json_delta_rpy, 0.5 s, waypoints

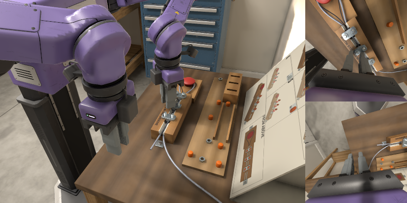R 418 -277 142, -1 0 -100, 1 100 0, 18. L 418 -13 59, 0 1 -100, 76 -66 0, 20. Base. Camera 623 -520 472, -36 71 -60, 91 42 -5

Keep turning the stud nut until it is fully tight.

{"right": {"position": {"x": 0.1, "y": -0.2, "z": 0.3}}, "left": {"position": {"x": -2.6, "y": 3.2, "z": -0.1}, "rotation": {"roll": -0.4, "pitch": -0.1, "yaw": -22.3}, "grip": 0.00}}
